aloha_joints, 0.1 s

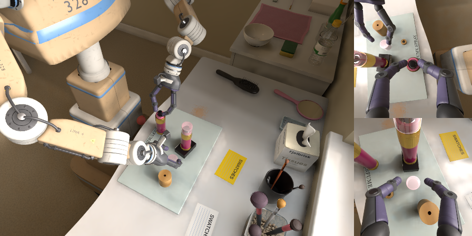R joints 53 32 -82 62 -38 8 131, 463 -164 72, 21 58 -79, 94 -35 -1, 50, tips 0 -34 146, 0 33 147. L joints 47 6 -63 73 -65 -23 124, 353 -53 136, -2 -56 -83, -99 11 -5, 21, tips 0 18 145, 0 -19 146. Torso joints 606. Base. Camera 671 -538 839, -28 54 -79, 88 47 1
[0.827, 0.103, -1.093, 1.283, -1.136, -0.405, 2.158, 0.17, 0.000, 0.018, 0.145, 0.000, -0.019, 0.146, 0.922, 0.552, -1.435, 1.090, -0.656, 0.134, 2.280, 0.40, 0.000, -0.034, 0.146, 0.000, 0.033, 0.147, 0.606, 0.000, 0.000, 0.000]

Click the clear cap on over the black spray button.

[0.842, 0.111, -1.072, 1.329, -1.183, -0.413, 2.209, 0.24, 0.000, 0.026, 0.146, 0.000, -0.025, 0.146, 0.918, 0.548, -1.436, 1.079, -0.649, 0.133, 2.275, 0.40, 0.000, -0.033, 0.146, 0.000, 0.033, 0.146, 0.606, 0.000, 0.000, 0.000]
